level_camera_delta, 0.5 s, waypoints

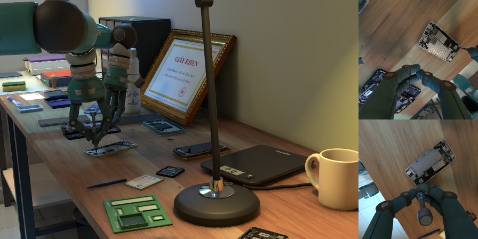R -220 330 1172, 7 99 8, 99 -8 12, 3, tips 0 -10 144, 12 8 146, -12 12 145. L -202 335 1324, -20 95 -24, -33 -29 -90, 0, tips 0 4 145, 12 -4 146, -12 -5 146. Base. Camera 391, -1 25 97, 100 2 0

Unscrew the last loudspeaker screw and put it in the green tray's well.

R502502496500423500497t500520489i500490495m500479490 L500500500t500498499i500501499m500501500 B500500500
